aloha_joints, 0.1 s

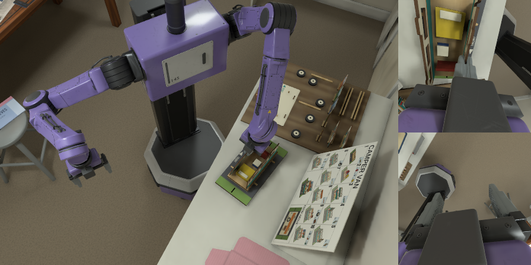R joints 135 109 67 124 -26 -152 82, 330 -460 230, 0 0 -100, 0 -100 0, 94. L joints 138 0 25 102 -1 -53 -22, 451 79 112, -14 -6 -99, -91 -38 15, 3. Torso joints 740. Base. Camera 900 -333 1298, -45 21 -87, 46 89 -3
[2.407, -0.003, 0.438, 1.788, -0.013, -0.925, -0.388, 0.03, 2.355, 1.895, 1.176, 2.168, -0.454, -2.650, 1.430, 1.00, 0.740, 0.000, 0.000, 0.000]

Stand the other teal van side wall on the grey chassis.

[2.399, -0.005, 0.436, 1.779, -0.014, -0.927, -0.389, 0.00, 2.356, 1.894, 1.174, 2.167, -0.455, -2.650, 1.429, 1.00, 0.740, 0.000, 0.000, 0.000]
